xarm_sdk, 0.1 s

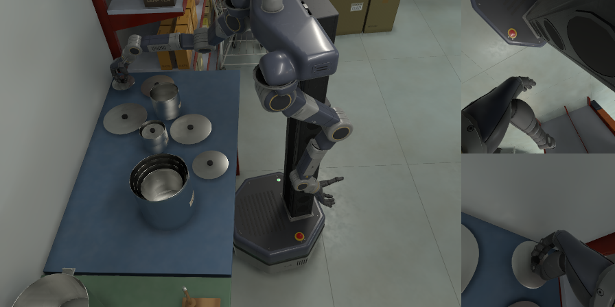R 617 -512 880, 3 -2 -100, 87 -50 4, 12, tips 14 33 124, 24 59 126, 5 60 125, -9 40 62, -21 40 55. L -209 193 646, -98 -1 -19, -19 0 98, 96, tips 15 21 118, 21 -115 119, 4 -115 120, -13 -116 117, -28 -113 96. Base. Camera 342 1041 2051, -8 -63 -77, -97 21 -7
right.set_servo_cartesian([617.4, -511.5, 879.8, 177.9, -0.1, 60.1])
right.set_gripper_position(108)
right.move_thumb(14.3, 32.5, 124.2)
right.move_index(24.3, 59.0, 125.6)
right.move_middle(5.2, 60.4, 125.0)
right.move_ring(-9.4, 40.2, 61.6)
right.move_little(-20.8, 39.6, 55.4)
left.set_servo_cartesian([-209.3, 192.7, 646.0, 100.9, 0.1, -89.7])
left.set_gripper_position(850)
left.move_thumb(14.9, 21.2, 118.1)
left.move_index(20.9, -114.9, 119.4)
left.move_middle(4.0, -114.9, 120.0)
left.move_ring(-12.6, -115.5, 116.7)
left.move_little(-28.0, -112.7, 96.2)
base.move(0.0, 0.0, 0.0)

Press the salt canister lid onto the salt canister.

right.set_servo_cartesian([606.9, -476.1, 903.4, 178.0, -0.1, 65.2])
right.set_gripper_position(0)
right.move_thumb(18.2, 54.5, 116.2)
right.move_index(21.8, 47.3, 121.5)
right.move_middle(5.1, 49.8, 120.7)
right.move_ring(-10.4, 40.2, 58.7)
right.move_little(-20.0, 40.1, 54.2)
left.set_servo_cartesian([-209.6, 192.8, 645.8, 100.9, -0.1, -89.7])
left.move_thumb(14.9, 21.4, 118.0)
left.move_middle(4.0, -115.6, 120.8)
left.move_ring(-12.6, -115.2, 116.5)
